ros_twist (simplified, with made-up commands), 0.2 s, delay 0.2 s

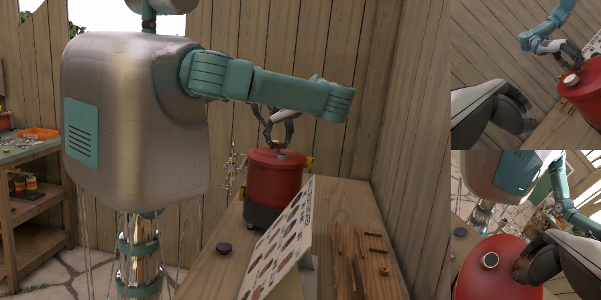R 444 -149 1101, 0 0 -100, -46 89 0, 28, tips 16 25 125, 22 68 126, 4 68 125. L 593 11 1133, 13 -48 -87, -22 84 -50, 21, tips 15 -29 125, 21 -64 125, 4 -65 125. Base. Camera -530 -832 1401, 70 66 -27, 70 -71 6

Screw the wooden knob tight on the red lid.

right_twist: {linear: {x: 0.000, y: 0.000, z: 0.000}, angular: {x: 0.00, y: 0.00, z: 0.00}}
right_gripper: {position: 0.011}
right_thumb: {thumb_x: -0.003, thumb_y: -0.009, thumb_z: 0.001}
right_index: {index_x: 0.002, index_y: -0.006, index_z: 0.002}
right_middle: {middle_x: 0.000, middle_y: 0.000, middle_z: 0.000}
left_twist: {linear: {x: 0.000, y: 0.000, z: 0.000}, angular: {x: 0.00, y: 0.00, z: 0.00}}
left_gripper: {position: 0.021}
left_thumb: {thumb_x: 0.000, thumb_y: 0.000, thumb_z: 0.000}
left_index: {index_x: 0.000, index_y: 0.000, index_z: 0.000}
left_middle: {middle_x: 0.000, middle_y: 0.000, middle_z: 0.000}
cmd_vel: {linear: {x: 0.000, y: 0.000}, angular: {z: 0.00}}
